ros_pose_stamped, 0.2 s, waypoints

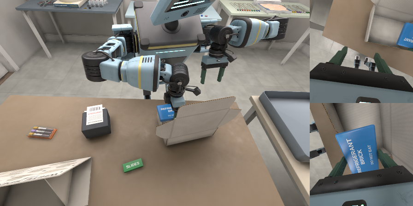R 501 -73 130, 1 0 -100, 100 -3 1, 89. L 404 149 203, 26 0 -97, 0 -100 0, 80. Base. Camera 888 -258 667, -63 16 -76, 21 98 3
right_pose: {position: {x: 0.5011, y: -0.0727, z: 0.1299}, orientation: {x: 0.717, y: 0.697, z: 0.004, w: 0.003}}
right_gripper: {position: 0.0894}
left_pose: {position: {x: 0.4045, y: 0.1487, z: 0.2027}, orientation: {x: -0.992, y: -0.001, z: -0.130, w: 0.002}}
left_gripper: {position: 0.0803}
base: {forward: 0.0000, left: 0.0000, turn_left: 0.000}

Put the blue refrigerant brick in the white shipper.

right_pose: {position: {x: 0.5164, y: -0.0256, z: 0.1152}, orientation: {x: 0.704, y: 0.710, z: 0.003, w: -0.001}}
right_gripper: {position: 0.0795}
left_pose: {position: {x: 0.4043, y: 0.1488, z: 0.2023}, orientation: {x: -0.992, y: -0.001, z: -0.130, w: 0.001}}
base: {forward: -0.0001, left: -0.0001, turn_left: 0.000}
